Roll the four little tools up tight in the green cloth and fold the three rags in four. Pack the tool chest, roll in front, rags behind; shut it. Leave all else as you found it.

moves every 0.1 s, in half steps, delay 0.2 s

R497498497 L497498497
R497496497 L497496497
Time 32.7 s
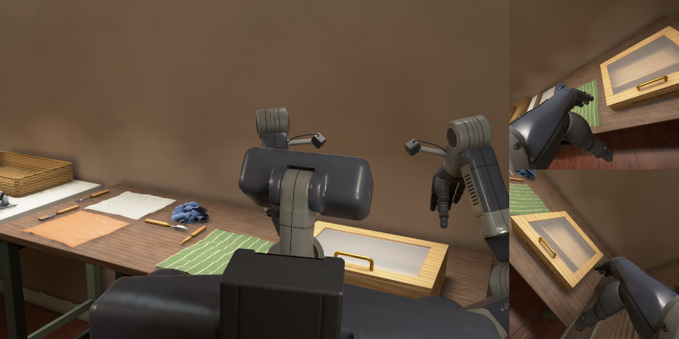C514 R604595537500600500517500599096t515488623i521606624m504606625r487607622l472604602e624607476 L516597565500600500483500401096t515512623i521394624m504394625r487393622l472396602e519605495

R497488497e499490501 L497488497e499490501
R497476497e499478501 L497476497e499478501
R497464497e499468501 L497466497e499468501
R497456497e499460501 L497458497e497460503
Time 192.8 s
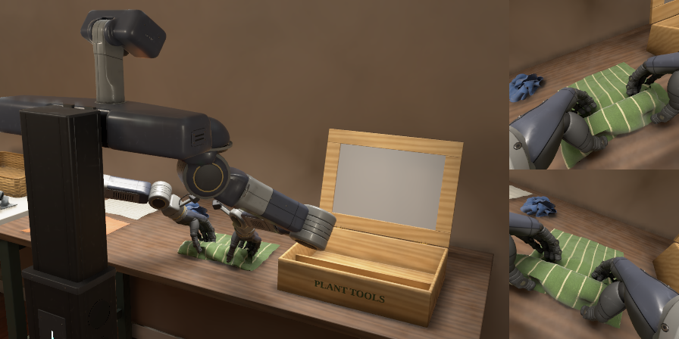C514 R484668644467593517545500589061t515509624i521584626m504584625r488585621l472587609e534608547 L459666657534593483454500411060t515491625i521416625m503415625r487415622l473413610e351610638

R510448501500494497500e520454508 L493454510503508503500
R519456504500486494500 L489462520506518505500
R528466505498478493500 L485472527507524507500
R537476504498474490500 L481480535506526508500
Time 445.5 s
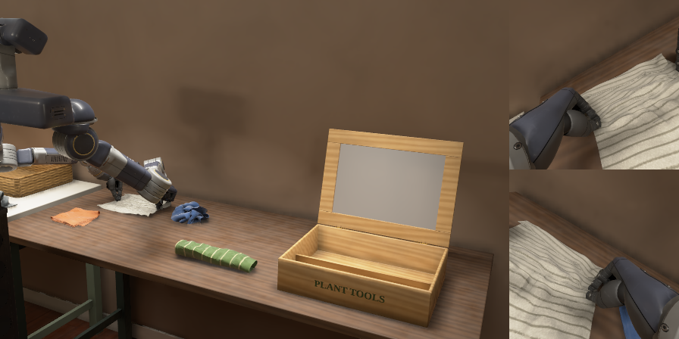C514 R401672770480597510542499591000t515537626i517551625m506545562r490543556l478542551e416619662 L352672792519598490452501412000t514458625i517450625m507455563r490457556l478459551e262616733

R500472497t501513496i502489496 L498472496
R500472497m500500501 L500472497
R500474497l500500501 L501472499
R499476499r500500501 L500476497t502485495i502513495m500500501r500500501
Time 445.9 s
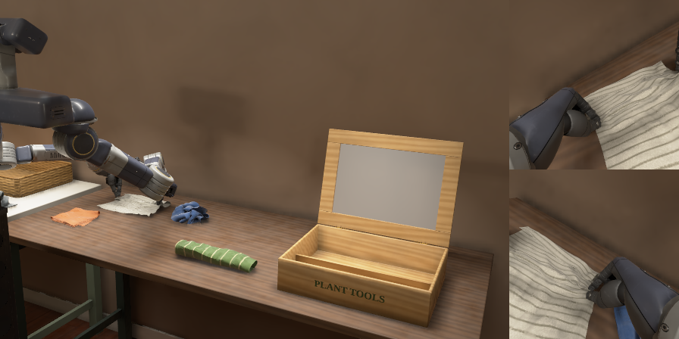C514 R401666769480597511542499591000t515537625i516552626m506545562r490543556l478542551e418617662 L352666792520598491452501412000t514458625i517450625m507455563r490457556l478459551e261615734

R499478499 L500480497l500500501
R500482497 L500484497t502488496i502510496m500500499r500499500l500499500
R501488499 L500488497t501496498i501503499m500500499l501500500
L500492497t501497498i501502499m500501503r500501502l501501502
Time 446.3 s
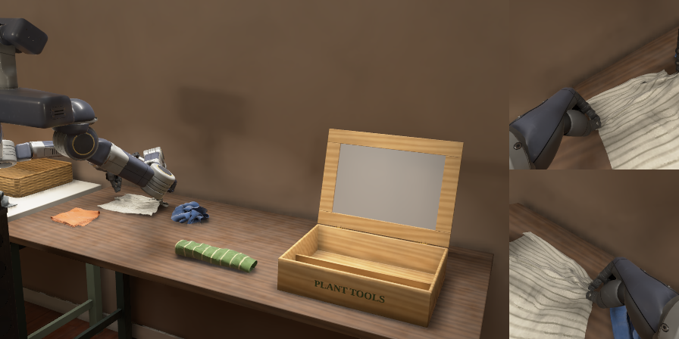C514 R401662769480597510542499591000t515537625i517552626m506545563r490543557l478542552e419615663 L352662792520598491452501412000t514458625i517449625m506455564r490457557l478459552e260613735

R500498497 Lt500496498i500504499m500501505r500502504l501502503
Lm500501505
hold
Ll500500501
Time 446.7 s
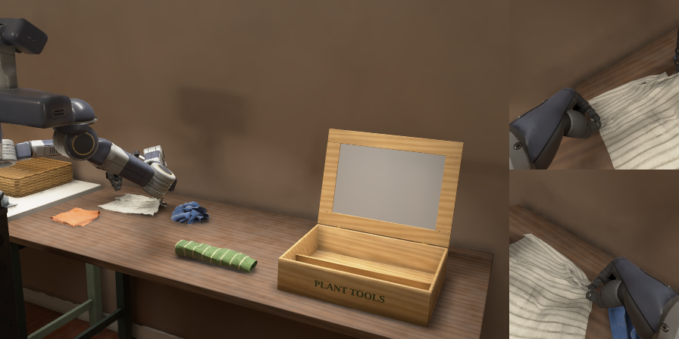C514 R401661769480597510542499591000t515537625i517552626m506545563r490543557l478542552e419615663 L352661792520598491452501412000t515459624i517448626m507456567r490459559l479460554e260613735

Lt500502499i500497500m500500502r500500502l500500502
Lt500513500i499486501m500500504r500501503l500501504
Lt501521500i499479501m500500505r500501505l500501504
Li499481500m500500504r500501503l501501503
R499498499 Li499489499r500500502
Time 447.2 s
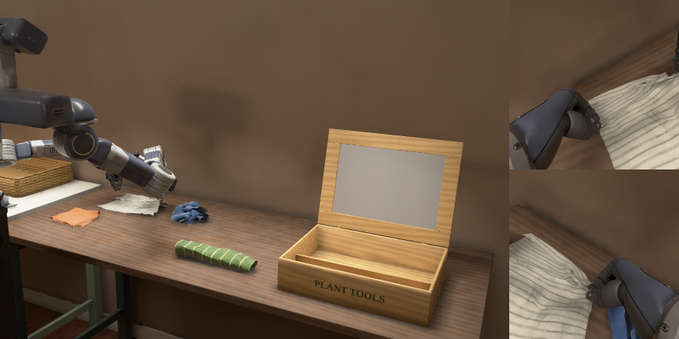C514 R401661769480597510542499591000t515537625i517552626m506545563r490543557l478542552e419615663 L352661792520598491452501412000t514463624i517445626m507457570r490459562l478460556e260613735

Lr500500501
Lt500501500
hold
Lt500499500
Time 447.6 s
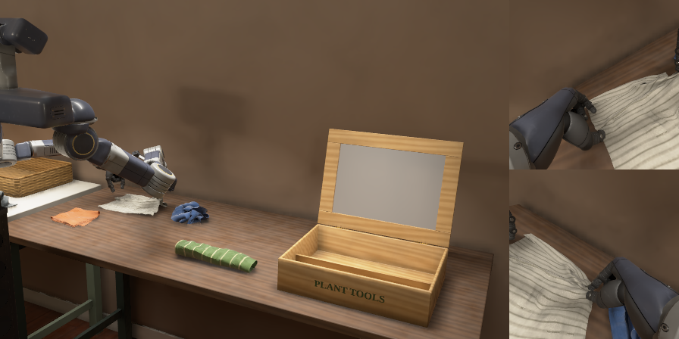C514 R401661769480597510542499591000t515537625i517552626m506545563r490543557l478542552e419615663 L352661792520598491452501412024t515480624i515426626m507457574r490460565l479461559e260613735

Li500501500
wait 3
R500502497 L500504497
R500504497 L500510497e503498503
R500508497 L501514496
R500508497 L501518499
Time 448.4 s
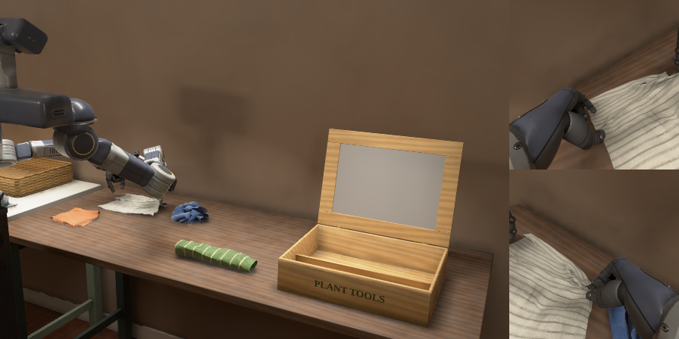C514 R401661769480597510542499591000t515537625i517552626m506545563r490543557l478542552e419615663 L352661792520598491452501412023t515480624i515426626m507457574r490460566l479461559e260613735

R499510499 L501522496
R499512499 L501524496503500500500
R500512497 L503524494
R500510497 L503524494
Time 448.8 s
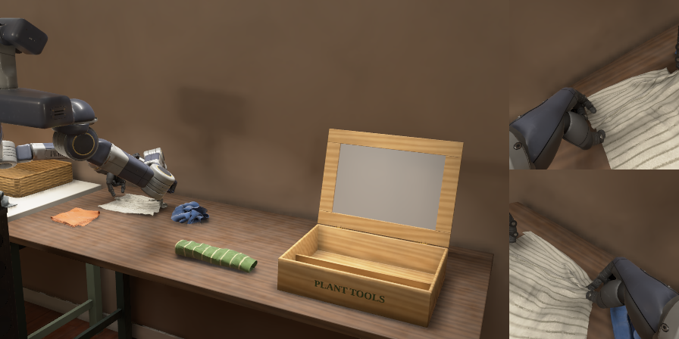C514 R401663770480597510542499591000t515537625i517552626m506545563r490543557l478542552e419616663 L353666792520598491452501412023t515480624i515426626m507457574r490460566l479461559e260614735

R500510497 L503522497501500501500
R497508497 L501520496
R499506499 L501514496
R500504497 L500508497
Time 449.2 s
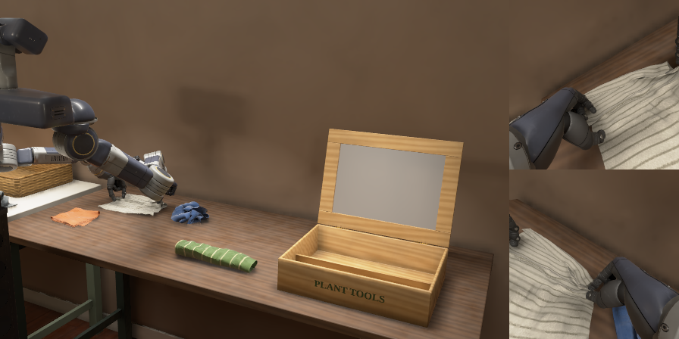C514 R401666769480597510542499591000t515537625i517552626m506545563r490543557l478542552e418617662 L353671791519598492452502412023t515480624i515426626m507457574r490460566l479461559e262616733

hold
Lt500499500
hold
hold
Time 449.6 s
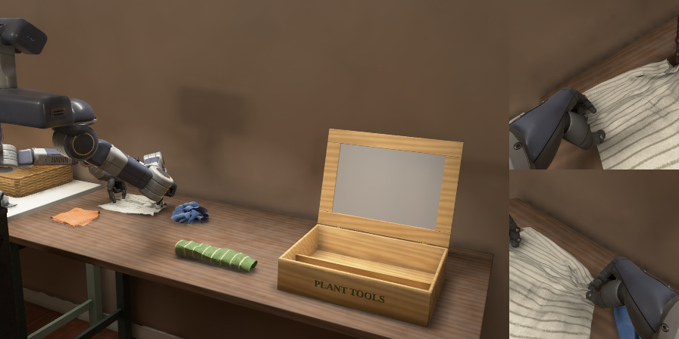C514 R401667769480597510542499591000t515537625i517552626m506545563r490543557l478542552e418617662 L353672791519598492452502412023t515480624i515426626m507457574r490460566l479461559e262617733

Lt500496500i500506500
hold
Lt500496500i500506500
Lt500496500i500506500
Lt500496500i500506500
Lt499496500i500506500
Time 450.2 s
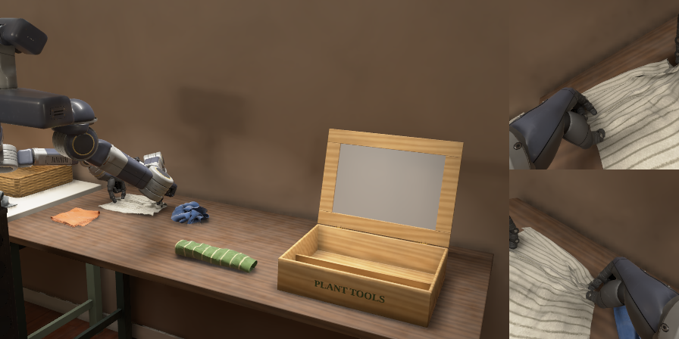C514 R401667769480597510542499591000t515537625i517552626m506545563r490543557l478542552e418617662 L353672791519598492452502412018t515478624i515432626m507457574r490460566l479461559e262617733

Lt499495500i500506500
Li501506500
Lt500495500i501507500
L499504499t500495500i501507500
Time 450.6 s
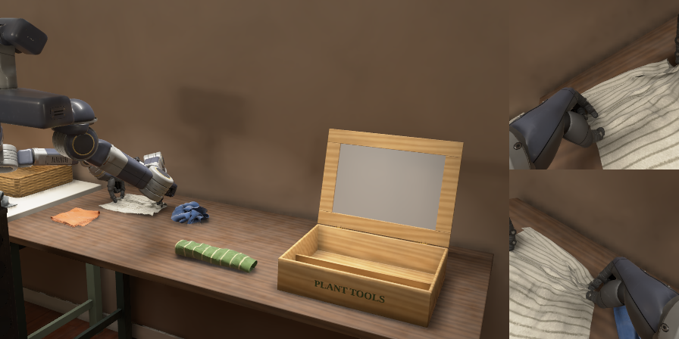C514 R401667769480597510542499591000t515537625i517552626m506545563r490543557l478542552e418617662 L353672791519598492452502412012t516475624i515439626m507457574r490460566l479461559e262617733

Lt500494500i501507499
Lt499494500i501507498
Lt499494500i501506498
Lt499494500
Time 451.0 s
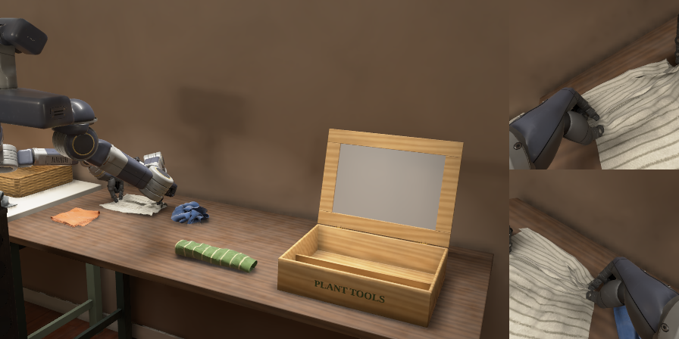C514 R401667769480597510542499591000t515537625i517552626m506545563r490543557l478542552e418617662 L353672791519598492452502412005t516471625i516446626m507457574r490460566l479461559e262617733

Lt499493500
Lt499498499
hold
hold
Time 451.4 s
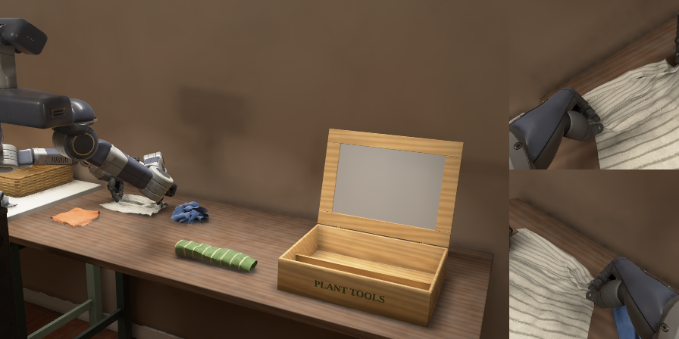C514 R401667769480597511542499591000t515537625i517552626m506545563r490543557l478542552e418617662 L354672791519598492452502412000t516467625i517450625m507457574r490460566l479461559e262617733

Lt499491498i500502499
Lt500484496i501508497m500500498r500500498l500499498
Lt501478493i503514494m500500497r500500497l501500497
Lt501479493i503516493m500500497l501500497
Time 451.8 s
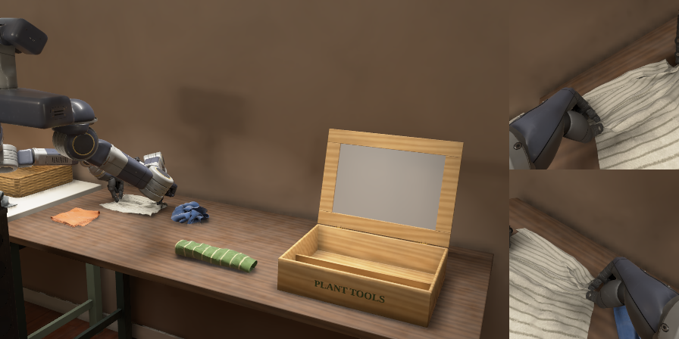C514 R401667769480597510542499591000t515537625i517552626m506545563r490543557l478542552e418617662 L354672791519598492452502412000t516467625i517450625m507457574r490460566l479461559e262617733

Lm500500497r500500497l501500497
Lm500500497r500500497
Lm500500497l500500498
Lm500500497r500500497l500500498
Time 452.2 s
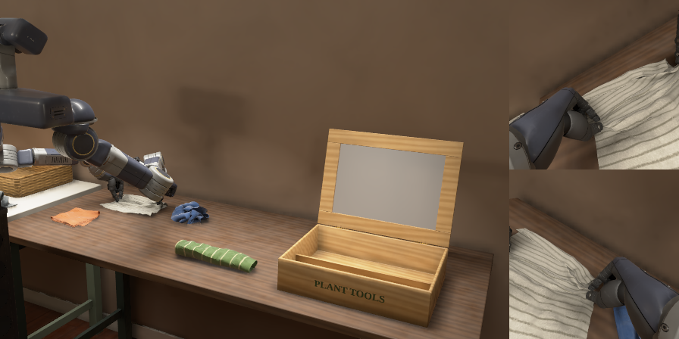C514 R401667769480597510542499591000t515537625i517552626m506545563r490543557l478542552e418617662 L354672791519598492452502412000t516464625i517450625m507456571r490460562l479461556e262617733

Lm500500497l500500498
Lm500500497r500499497l500499498
Lm500500497
Ll500499499
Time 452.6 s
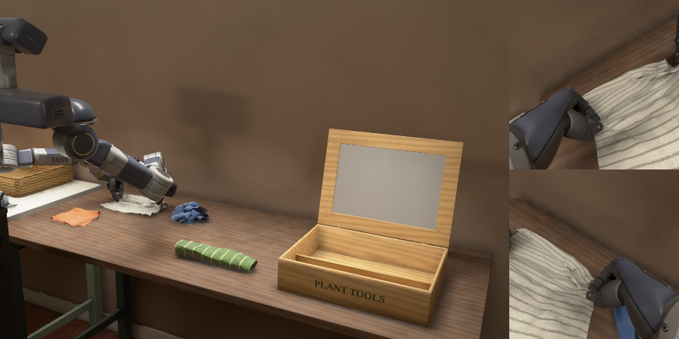C514 R401667769480597510542499591000t515537625i517552626m506545563r490543557l478542552e418617662 L354672791519598492452502412000t516464625i517450625m507456567r490460559l479461553e262617733

Lm500499498r499499499l500499499
hold
Lm500499499r499499499l500499499
Lr500498499
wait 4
R499496499 L499500499
R499494499 L499494499
R500490500 L499486499
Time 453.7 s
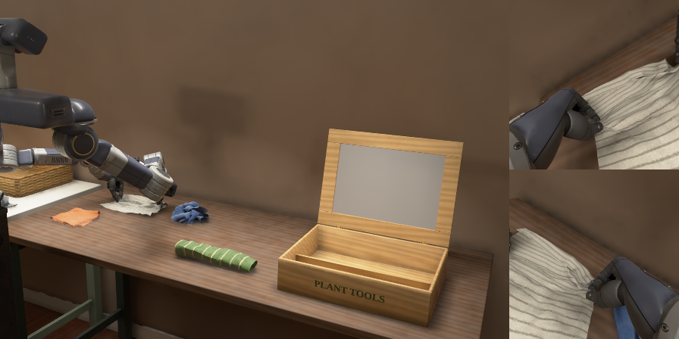C514 R401667769480597510542499591000t515537625i517552626m506545563r490543557l478542552e418617662 L354672791519598492452502412000t516464625i517450625m507455563r490457556l478459551e262617733

R500488497e506490503 L499476499e497486509
R498486496 L499472499
R500486497 L500472497
R499486499 L500472497
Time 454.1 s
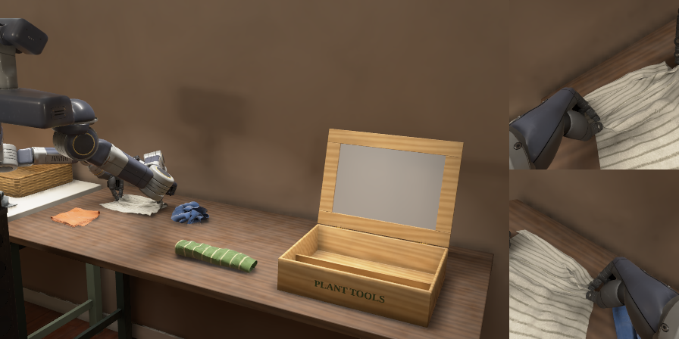C514 R401665770480597510542499591000t515537625i517552626m506545563r490543557l478542552e418616662 L354670791519598492452502412000t516464625i517449625m507455563r490457556l478459551e262616734

R499486499 L500472497
R500486497 L499476499
R500488497 L500478497
R500492497 L500484497
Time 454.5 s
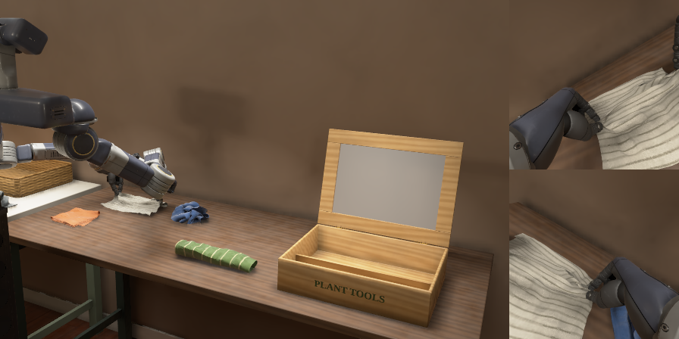C514 R401662769480597510542499591000t515537625i517552626m506545563r490543557l478542552e419615663 L353664791519598492452502412000t516464625i517449625m507455563r490457556l478459551e261614735

R500494497 L500488497
hold
hold
hold
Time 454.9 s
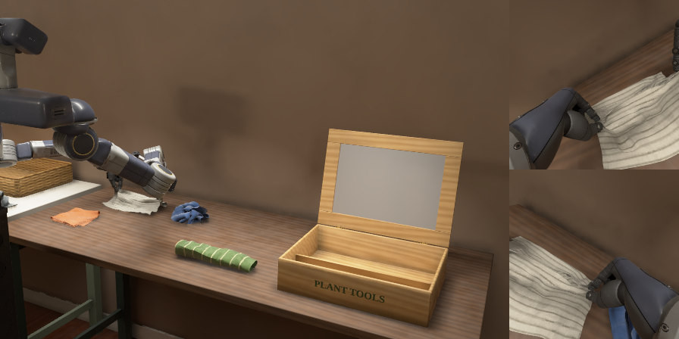C514 R401661769480597510542499591000t515537625i517552626m506545563r490543557l478542552e419615663 L353661791519598492452502412000t516464625i517449625m507455563r490457556l478459551e260613735

R498492496 L497492497
R497484494 L496484496
R494476492 L494476495499498499500
R493470490499502501500 L491470495497498500500
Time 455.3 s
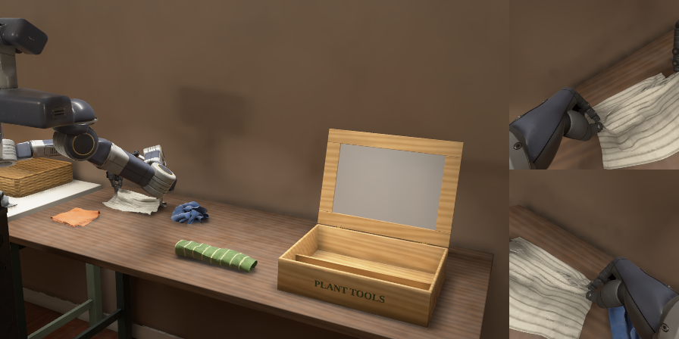C514 R401660769480597510542499591000t515537625i517552626m506545563r490543557l478542552e420615663 L353660791519598492452502412000t516464625i517449625m507455563r490457556l478459551e260612735

R491466489 L490466496e492480509
R490464490 L490464493497500500500
R488464489 L490464490497498500500
R490464488499502501500e509484503 L488462492
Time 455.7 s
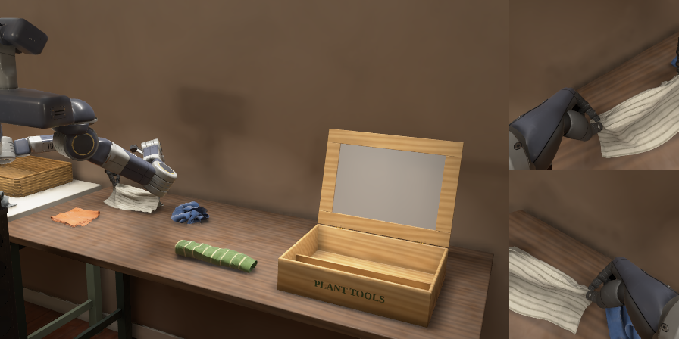C514 R400654768480597510543500590000t515537625i517552626m506545563r490543557l478542552e421613662 L352654790519598491453501412000t516464625i517449625m507455563r490457556l478459551e258610736

R491464486e509482503 L488462492
R491464486e507486501 L490464490499500499500
R488464486e506488503 L490464488
R490464485500502500500 L490464488500498500500
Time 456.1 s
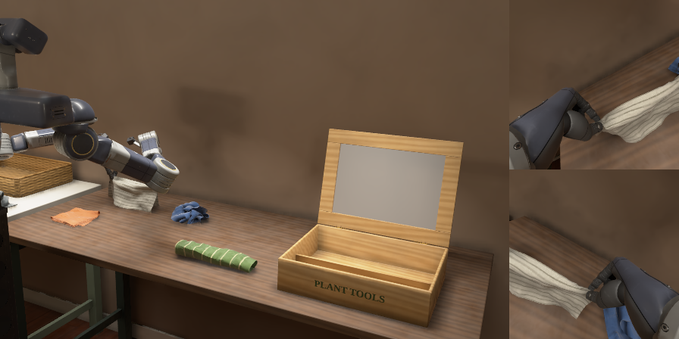C514 R397646765479597510544500590000t515537625i517552626m506545563r490543557l478542552e423610662 L349645789519598490454500411000t516464625i517449625m507455563r490457556l478459551e256607737

R490464485 L488466489
R488466486 L490466488
R490468488 L490468488
R491472489 L490472490
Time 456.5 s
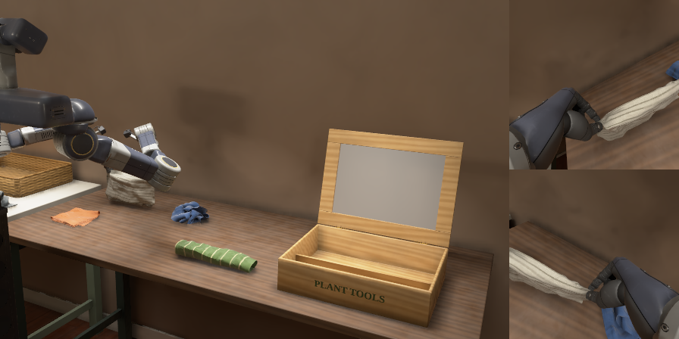C514 R395638762480597510545500590000t515537625i517552626m506545563r490543557l478542552e424608662 L347638787520598490454500411000t516464625i517449625m507455563r490457556l478459551e253605737

R493478490 L493478493
R496486493 L496486493500498500500
R498492496500502500500 L498492496
L500496497
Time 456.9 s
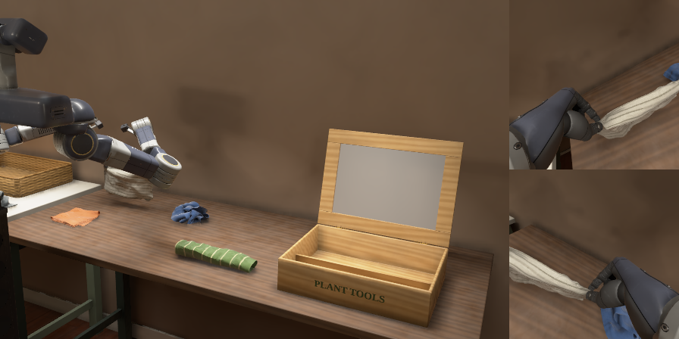C514 R393633761479597510544500590000t515537625i517552626m506545563r490543557l478542552e425606663 L345633785520598490455500411000t516464625i517449625m507455563r490457556l478459551e252603737

R500498497500500500500
hold
hold
hold
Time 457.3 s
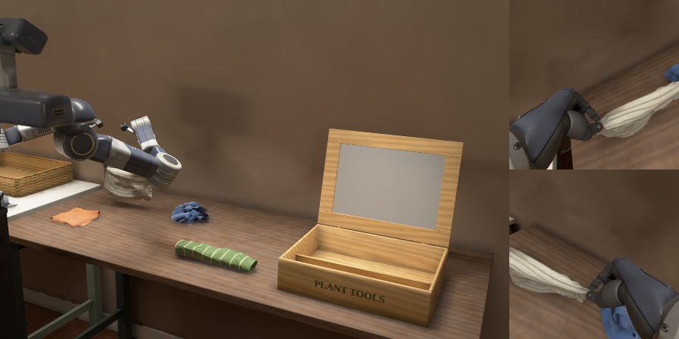C514 R393632761480597510545500589000t515537625i517552626m506545563r490543557l478542552e425606663 L345632785520598490455500411000t516464625i517449625m507455563r490457556l478459551e251602738

hold
hold
R497500492 L497500492
R492500485 L492500485e493496499
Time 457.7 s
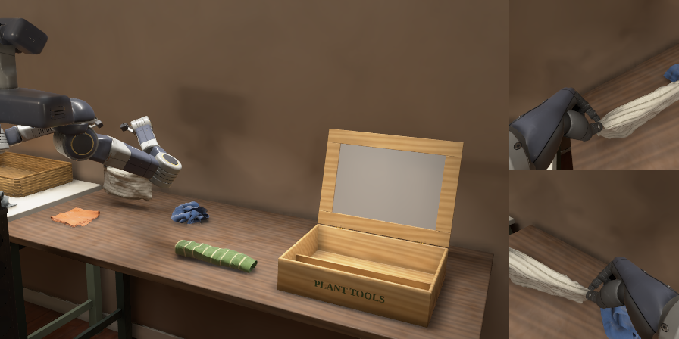C514 R393632761479597510545500589000t515537625i517552626m506545563r490543557l478542552e425606663 L345632785520598490455500411000t516464625i517449625m507455563r490457556l478459551e251602738

R489500476 L488500478
R488502472500500497500e507502490 L485500472501500501500
R486502468 L485502469500500503500
R485502467499500499500 L482500469
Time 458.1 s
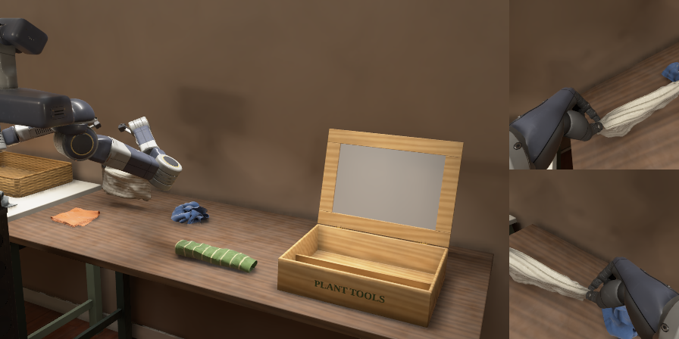C514 R392633757480597510545500589000t515537625i517552626m506545563r490543557l478542552e425607662 L343633782520598490455500411000t516464625i517449625m507455563r490457556l478459551e249602737

R485502467 L483502468
R486502468499500499500 L482502467500500503500
R485502467 L482502467
R485502467499500499500 L482502469
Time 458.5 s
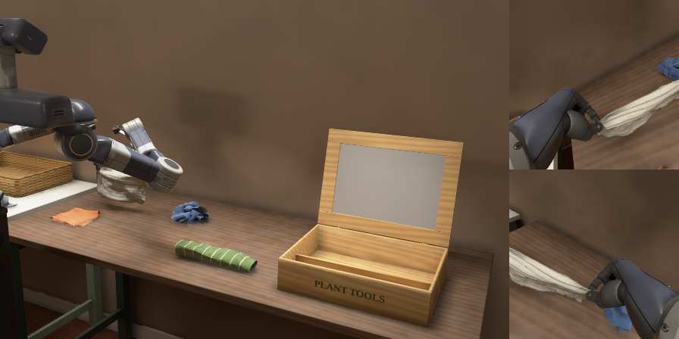C514 R389633751481598510545500589000t515537625i517552626m506545563r490543557l478542552e426609659 L340633776519598490455500411000t516464625i517449625m507455563r490457556l478459551e245604734

R485502467 L483502468501502501500e481502488
R485502467 L483502468e481500488
R483506468499500499500 L485506469
R486512471e502506489 L486510471
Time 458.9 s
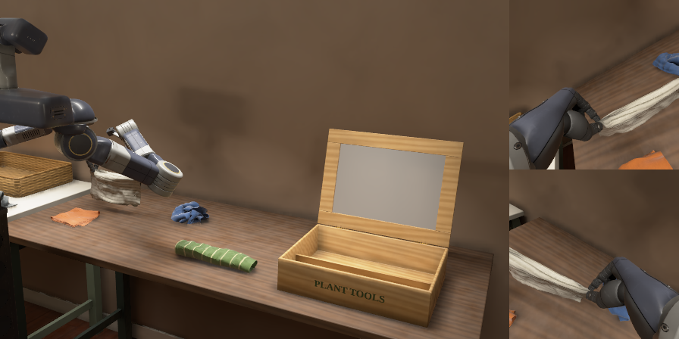C514 R385634744482598509545500589000t515537625i517552626m506545563r490543557l478542552e427611656 L335634769517598491455500411000t516464625i517449625m507455563r490457556l478459551e241606731

R489518473 L486516474
R491522478 L489522479
R494524489 L494526489
R500528500 L501528499500500503500
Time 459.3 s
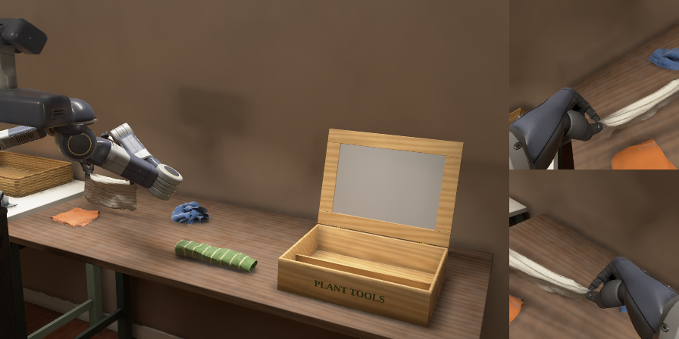C514 R382637738483598508545500589000t515537625i517552626m506545563r490543557l478542552e427613653 L332637763517598491455500411000t516464625i517449625m507455563r490457556l478459551e237608728

R506526511497500500500 L506526511497500503500
R512524519494500503500 L510524518494500503500
R513520524493500504500 L512520525492500503500
R512518525493500504500 L512518525492500503500e522488521
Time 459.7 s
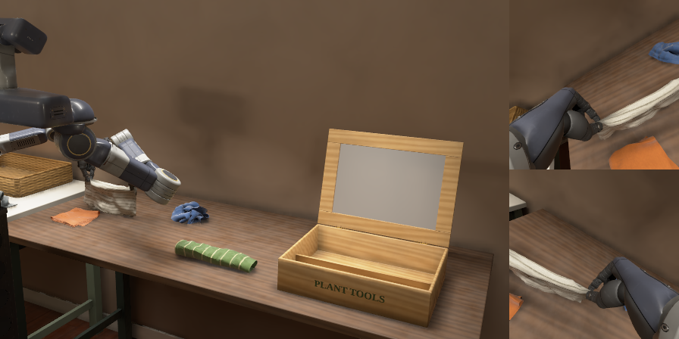C514 R383643739482598507545502589000t515537625i517552626m506545563r490543557l478542552e426616651 L333643764516598490455498411000t516464625i517449625m507455563r490457556l478459551e238611726

R512518525490500505500 L512516525493500504500
R512518525490500505500 L512518525493500504500
R512518525493500504500e498488520 L512518525492498503500
R513518524494500503500 L512518525492498503500
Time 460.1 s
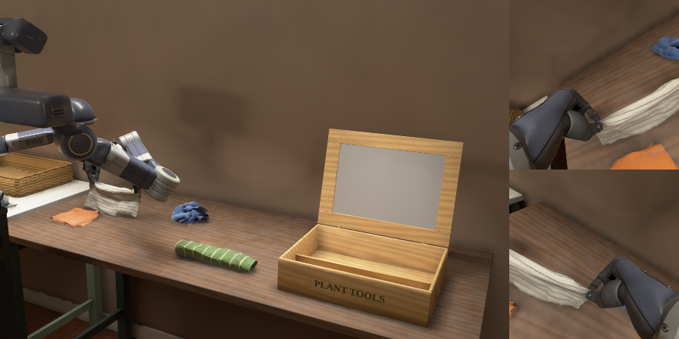C514 R385647744479598501545509589000t515537625i517552626m506545563r490543557l478542552e424615654 L335647769513598484455492411000t516464625i517449625m507455563r490457556l478459551e242609730

R513518524494500503500 L513518524493500504500
R513518524493500504500 L513518524493500504500
R515518525492500503500 L512518525494500503500
R512520525493500502500 L512520525494500503500
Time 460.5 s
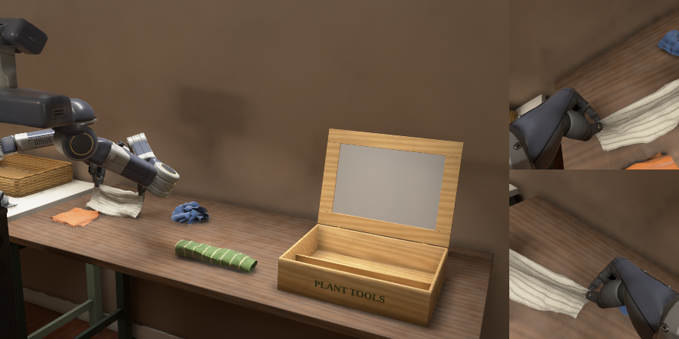C514 R388652750476597495545516588000t515537625i517552626m506545563r490543557l478542552e423613659 L338652775509597477456484412000t516464625i517449625m507455563r490457556l478459551e248609733

R512520525494500503500 L512520525494500503500
R513518524493500504500 L512518525494500503500
R513518524493500504500 L513518524493500504500
R512518525494500503500 L513518524493500504500e534486516
